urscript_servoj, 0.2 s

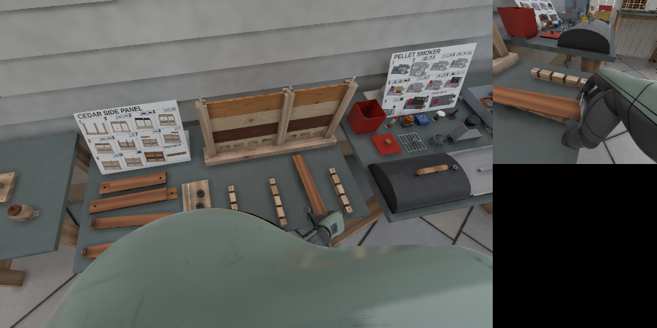R joints 77 -10 87 13 -31 28, 254 -434 734, 52 -11 -85, -22 -98 0, 25, tips 22 26 129, 23 86 130, 8 53 77, -14 50 70. Torso joints 725. Base. Head -24 60. Camera 91 -27 1688, 46 -20 -87, -40 -92 0
servoj([1.3407, -0.1705, 1.5160, 0.2306, -0.5405, 0.4954])
rq_move(201)
set_thumb([0.022, 0.026, 0.129])
set_index([0.023, 0.086, 0.130])
set_middle([0.008, 0.053, 0.077])
set_ring([-0.014, 0.050, 0.070])
set_torso([0.725])
set_base([0.000, 0.000, 0.0000])
set_head([-0.4136, 1.0454])

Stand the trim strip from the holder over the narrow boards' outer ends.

servoj([1.3220, -0.1884, 1.6322, 0.1798, -0.6337, 0.5613])
rq_move(233)
set_thumb([0.022, 0.029, 0.128])
set_index([0.023, 0.081, 0.129])
set_middle([0.008, 0.054, 0.076])
set_ring([-0.014, 0.050, 0.068])
set_base([0.000, 0.000, -0.0001])
